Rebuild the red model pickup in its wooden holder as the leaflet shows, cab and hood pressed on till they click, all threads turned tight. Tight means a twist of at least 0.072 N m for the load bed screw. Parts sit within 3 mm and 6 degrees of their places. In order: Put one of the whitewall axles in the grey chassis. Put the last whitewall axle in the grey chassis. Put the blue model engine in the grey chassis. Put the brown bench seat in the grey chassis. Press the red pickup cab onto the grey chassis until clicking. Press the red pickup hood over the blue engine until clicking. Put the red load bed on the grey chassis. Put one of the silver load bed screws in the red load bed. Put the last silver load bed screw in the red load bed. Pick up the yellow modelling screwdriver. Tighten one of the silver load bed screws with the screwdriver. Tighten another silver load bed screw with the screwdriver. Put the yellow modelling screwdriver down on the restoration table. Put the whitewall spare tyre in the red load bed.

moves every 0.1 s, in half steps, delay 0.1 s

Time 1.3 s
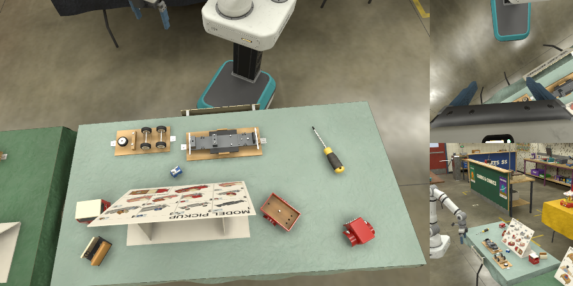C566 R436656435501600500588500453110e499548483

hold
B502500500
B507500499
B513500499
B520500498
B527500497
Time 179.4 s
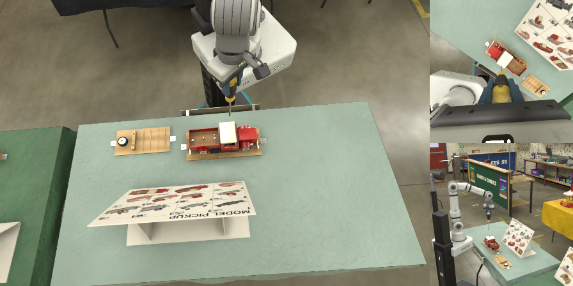C566 R506635347499600506436503424032e515547432

R592492516513410494500
R592498516514410492500
R594502515515410489500
R594502515515410489500
R592504516514412487500
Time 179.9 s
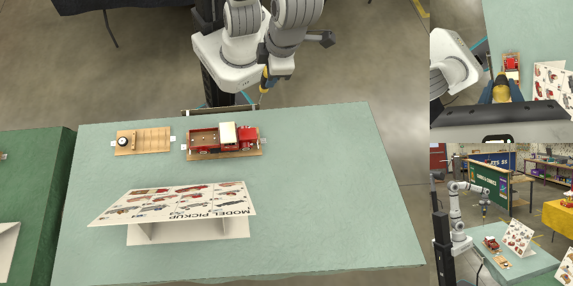C566 R530632351495599515512515402032e513547430

R593508517516412486500
R594514515515412485500
R594522515517412484500
R592532516519412483500
R592542516518414481500
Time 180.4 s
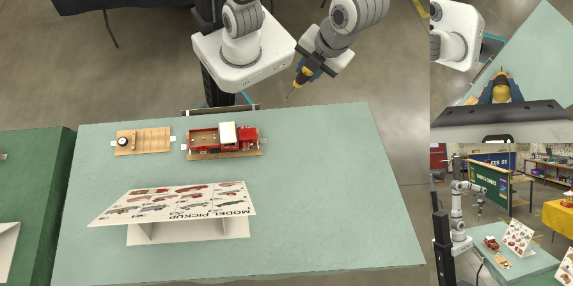C566 R554635356492597522580520444032e518547421

R587556514517420479500
R578566513516428482500
R564576511512440484500
R552582509511452486500
R541586508509464490500
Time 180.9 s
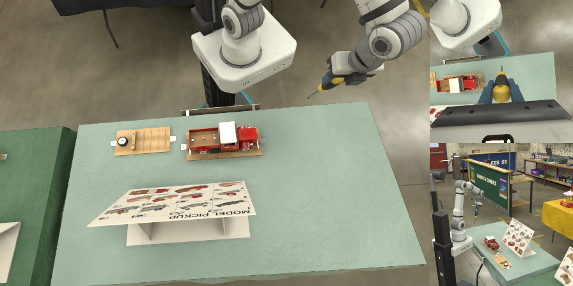C566 R575649359489595530599509510032e530550407

R531590506507472490500
R521592504504480494500
R513590501502488495500
R510580493501494497500
R509566485
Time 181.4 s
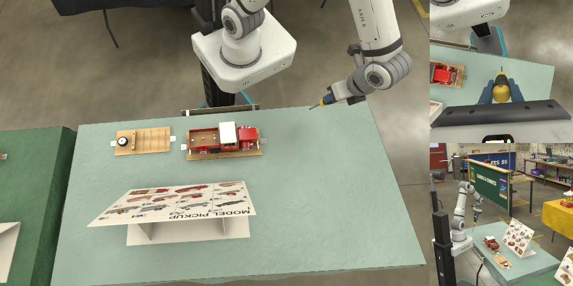C566 R582673361488594532594501533032e543557395

R511546471500498500500
R516532458
R521526445492500497500
R524530432484500494500
R527538422476500491500
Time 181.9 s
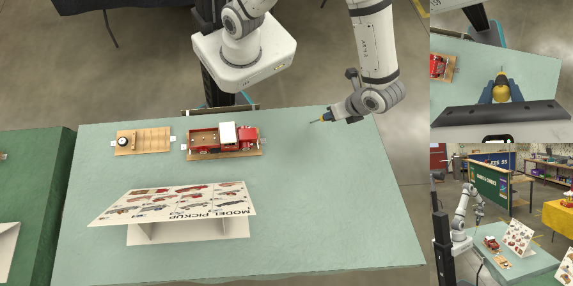C566 R586686352488594531594500535032e550564384

R532552415471500489500
R531564418471500489500
R528572426474500492500
R524578437479502492500
R518582448483500492500
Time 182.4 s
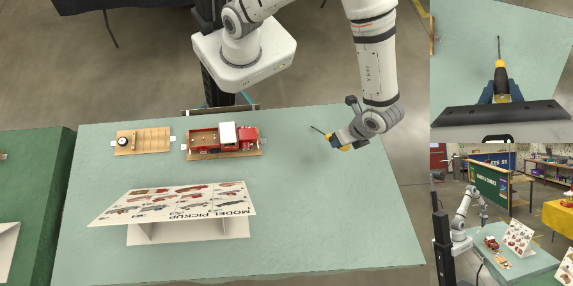C566 R594700331496599510594500535032e556573375

R512572464489500494500
R507560477492500497500
R506550484
R504544489496500500500
R504526494
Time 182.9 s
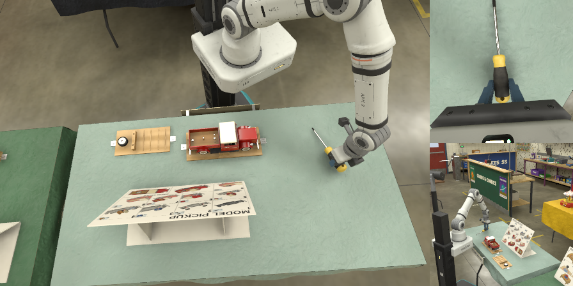C566 R597717323499600501594500535032e562585366

hold
hold
hold
R498500501500500500510
R498500501500500500508
hold
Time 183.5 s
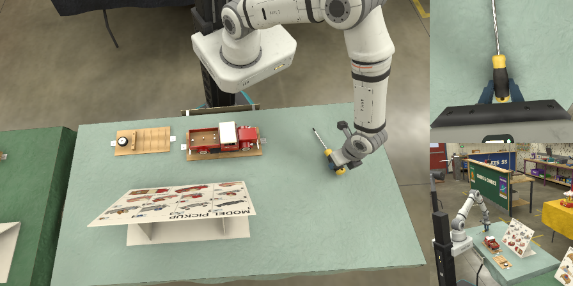C566 R597721321499600500594501535032e564587364

R500500500
R500486500
R500460500
R477446497499502498500
R437452491
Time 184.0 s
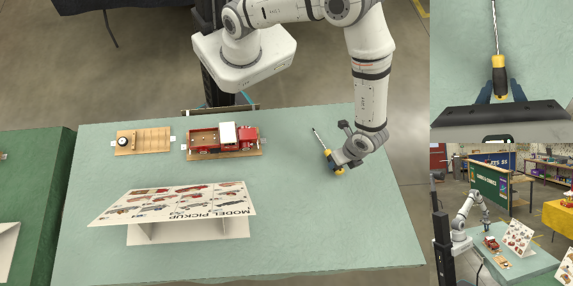C566 R597718321499600500594501535040e562585366

R397470485500504500500
R373486480501506502500
R363494482501506502514
R359498484500506500500
R359498484500506500500
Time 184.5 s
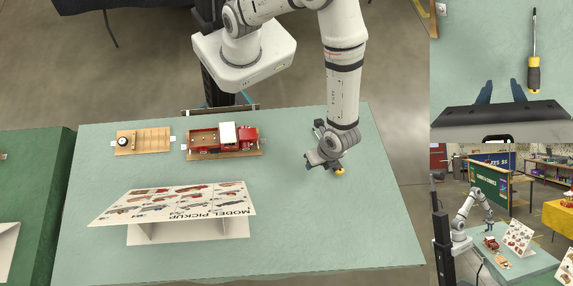C566 R571711318500600500595500531040e546575365

R358500487501506502500
R359498489501504502500
R358498491501504502500
R357498494499506503500
R358500496499506503500
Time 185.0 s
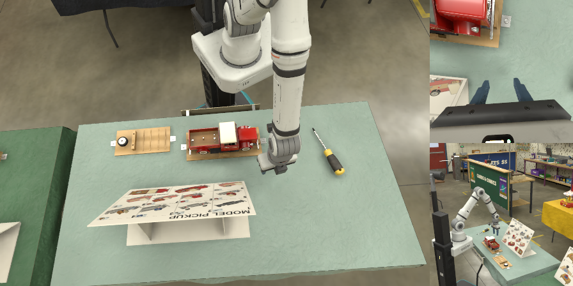C566 R538710315501600500596499527054e525572362

R359500499499506503500
R358498502501506502500
R356498507500506500500
R356498512500506500500
R358498515501506502500
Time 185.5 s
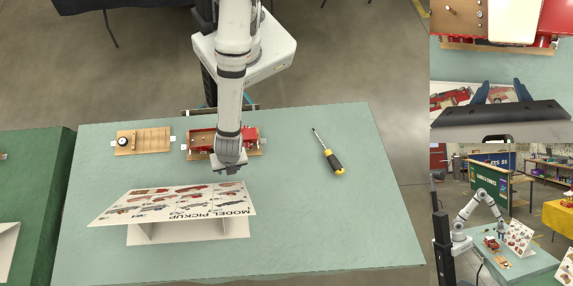C566 R497710315501600500598499521054e504571363

R360498519
R360500525499504503500
R361500532499506503500
R364498539501506502500
R365498547501506502500
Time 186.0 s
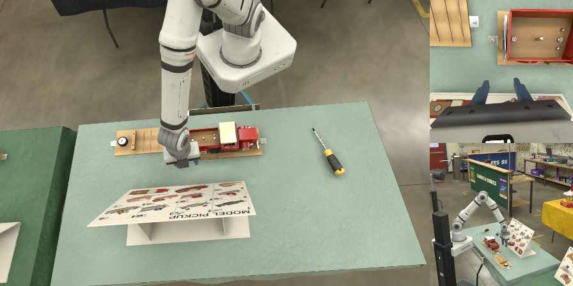C566 R460710321501600500599499517054e483573367

R368498553501506502500
R367498555501506502500
R370498556501506502500
R370500556501506502500
R370498556501504502500
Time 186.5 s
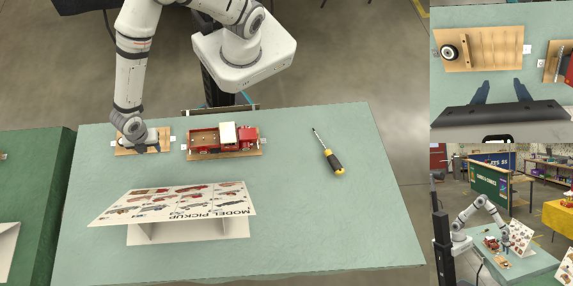C566 R426709335501600500599499511054e465576376

R371498555501504502500
R394508547501504502500
R431524531501504502500
R466528513
R488516503
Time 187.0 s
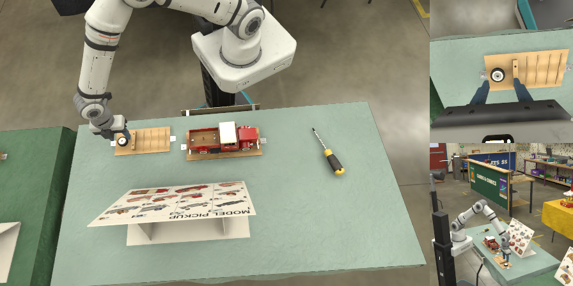C566 R399710347501600500600499508054e450584384

hold
R500498500
hold
R501508497500500500496
R501522497
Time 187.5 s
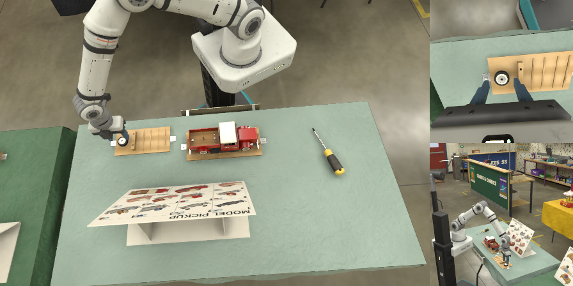C566 R396713348500600500600500507054e448585383

R501534497
R501538497500500500496
R500528500
R500512500
hold
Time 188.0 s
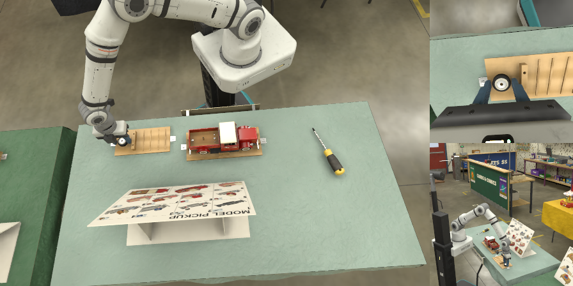C566 R396721347500600500600500507046e446590381

hold
R500500500500500500496
hold
R500500500500500500496
hold
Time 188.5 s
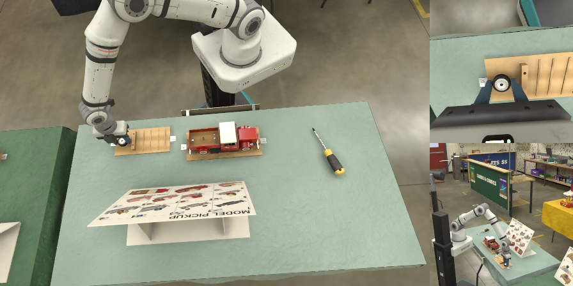C566 R396721347500600500600500507040e445590381

R500500500500500500496
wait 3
R500474500
R504446500
R526422499
R556418497
